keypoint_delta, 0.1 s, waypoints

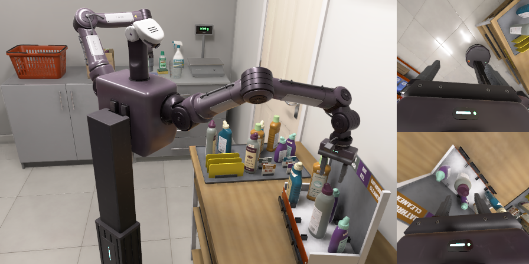R 487 631 937, 1 100 0, -77 1 64, 55. L -278 482 1690, 0 100 0, 80 0 -61, 110. Base. Camera 959, 2 45 89, 100 -3 0

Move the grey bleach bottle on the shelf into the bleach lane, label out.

R501517501 L499500499501499500501499500 B500500500
